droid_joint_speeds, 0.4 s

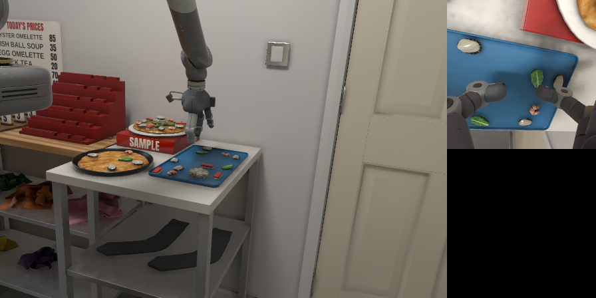R joints 33 57 27 86 -42 43 -18, 694 -146 73, 13 3 -99, 97 22 13, 40, tips 0 -33 158, 30 122 159, 0 30 160, -30 122 159. Torso joints 862. Base. Camera -378 -673 379, 90 35 -27, 38 -92 6

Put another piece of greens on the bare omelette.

[-0.11, 0.33, -0.01, -0.52, -0.02, 0.21, -0.23, 0.74, 0.000, 0.000, 0.000, 0.000, 0.000, 0.000, 0.000, 0.000, 0.000, 0.000, 0.000, 0.000, 0.000, 0.000, 0.000, 0.000]
